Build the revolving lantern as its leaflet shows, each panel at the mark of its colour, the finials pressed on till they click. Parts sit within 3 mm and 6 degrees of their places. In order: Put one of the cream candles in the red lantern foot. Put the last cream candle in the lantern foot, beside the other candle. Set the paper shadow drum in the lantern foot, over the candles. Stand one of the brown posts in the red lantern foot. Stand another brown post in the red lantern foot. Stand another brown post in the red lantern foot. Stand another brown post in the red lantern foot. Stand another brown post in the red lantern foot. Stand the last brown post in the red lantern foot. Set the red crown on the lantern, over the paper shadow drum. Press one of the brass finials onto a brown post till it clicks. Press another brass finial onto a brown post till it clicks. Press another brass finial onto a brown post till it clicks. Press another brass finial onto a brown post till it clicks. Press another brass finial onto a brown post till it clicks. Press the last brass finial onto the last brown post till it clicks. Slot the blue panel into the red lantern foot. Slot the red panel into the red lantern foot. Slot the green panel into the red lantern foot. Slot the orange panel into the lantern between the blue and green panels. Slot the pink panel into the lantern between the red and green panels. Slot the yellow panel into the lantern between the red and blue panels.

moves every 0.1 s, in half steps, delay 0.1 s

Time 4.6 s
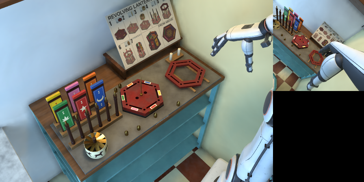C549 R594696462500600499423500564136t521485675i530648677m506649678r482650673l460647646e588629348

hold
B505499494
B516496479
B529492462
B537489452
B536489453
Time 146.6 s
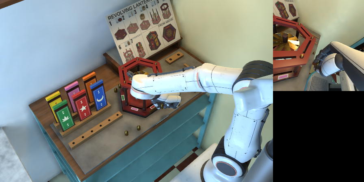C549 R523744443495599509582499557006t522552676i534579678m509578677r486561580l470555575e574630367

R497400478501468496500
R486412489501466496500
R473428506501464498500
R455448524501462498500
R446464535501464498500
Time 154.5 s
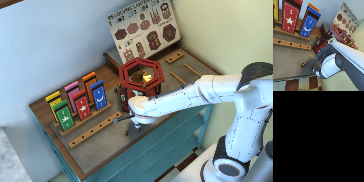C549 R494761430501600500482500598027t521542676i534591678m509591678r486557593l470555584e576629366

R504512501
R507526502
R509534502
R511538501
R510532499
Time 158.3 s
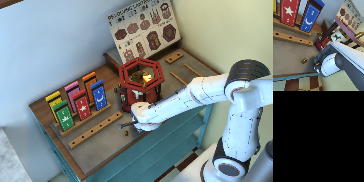C549 R496772430501600500482500598005t521552675i534577677m508579677r486558583l471555576e569630369

R490454501
R486440496
R483436493
R482436489
R482436489
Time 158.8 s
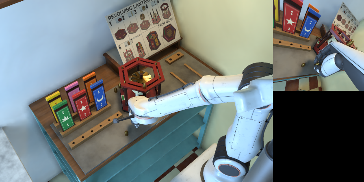C549 R493758429501600501483499598005t521552675i534577678m508579677r486558583l471555576e576629366

R485434492
R485426500500498500500
R484416517500490500500
R485408534500482500500
R485410555500476500500
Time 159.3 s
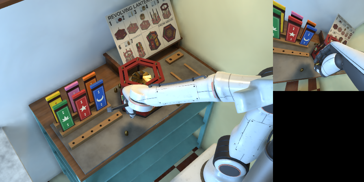C549 R488738430501600501478499597005t521552675i534577678m508579677r486558583l471555576e585630362

R485418569502472501500
R484428578503466503500
R483436582503464503500
R483454582505466503500
R486474577506468505500
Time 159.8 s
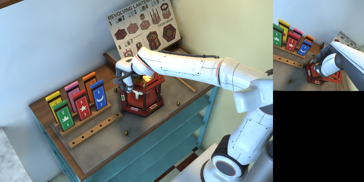C549 R483719449500600502450498587005t521552675i534577678m508579677r486558583l471555576e585630360

R490492564506474505500
R494500543503482503500
R498504521503492503500
hold
hold
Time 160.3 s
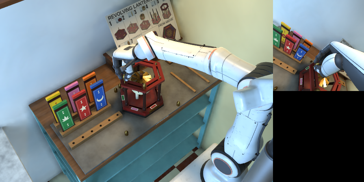C549 R480718461497600504436495576005t521552675i534577678m508579677r486558583l471555576e578629366

hold
hold
R502498499
R502504499
R504514499
R504520499
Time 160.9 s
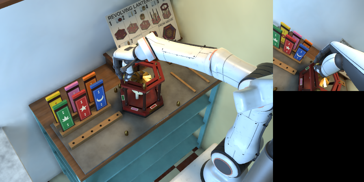C549 R480718461497600504436495577005t521552675i534577678m508579677r486558583l471555576e578629365

R502518499
R502512499
R502504499
hold
hold
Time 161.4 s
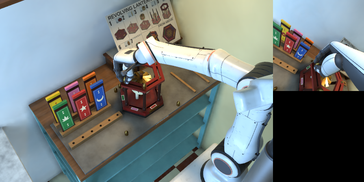C549 R481722461497600504436495577005t521552675i534577678m508579677r486558583l471555576e578629366

hold
R502502499
R502504499
R502508499
R502512499
R502516499499500498500
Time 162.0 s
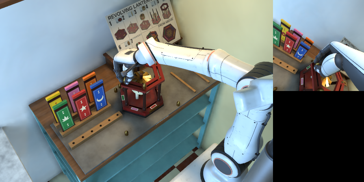C549 R481723461496600504436494577005t521552675i534577677m508579677r486558583l471555576e577629366

R502522499
hold
hold
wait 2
R503512497
R503506497
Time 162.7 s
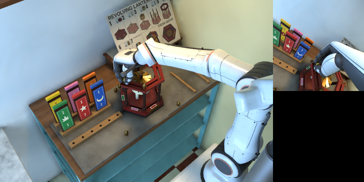C549 R480723461497600505436494577004t521552675i534577677m508579677r486558583l471555576e577629367

R504500499
R504494499
R502490499
R502486499
R502490499
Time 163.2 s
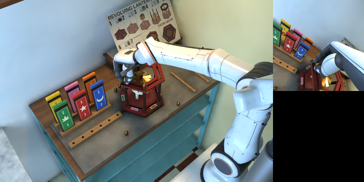C549 R481722461497600504436495577005t521552675i534577678m508579677r486558583l471555576e577630366

hold
hold
R500502500t501514496i498493498m500493497l500500501
R502508499t499500500i500499500m500499500l500500501
R502508499t500499500i500501500m500501500l501500500
Rt500499500i500502500m500502500l501500500
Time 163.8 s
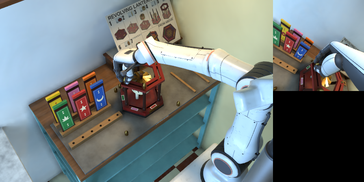C549 R481723461497600504436495577006t521551676i535577678m508579678r486558583l470554577e577629366

Rt500499499i500503499m500502499
Rt500498500i500503500m500503500
Rt500492500i501513500m500510500r500499503l501500502
Rt500492500i499512500m500510500r500499506
Rt500495501i499507500m501506500r500499505l500501505
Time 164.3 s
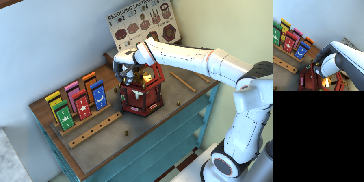C549 R481723461497600504436495577017t521546676i535583678m508585677r486557583l470554577e577629367

Rt500500501l500501505
R502494499r500500503
R502476499r500500503l501500503
R501456498r500500503
R502444493r500500503
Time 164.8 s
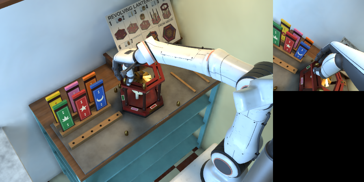C549 R481721461498600504436495577027t521542677i534591678m509591677r486557590l470555583e577629366

R502446487
R502464466r500501502
R501490441498498499500
R503518426497498497500
R502540422497500497500
